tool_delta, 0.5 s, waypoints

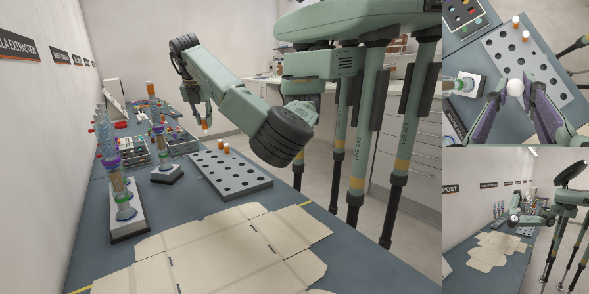R -74 189 769, 8 90 42, 99 -1 -16, 23. Base. Camera 1200, -3 36 93, 100 8 0

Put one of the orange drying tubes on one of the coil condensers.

R402405342530499438497
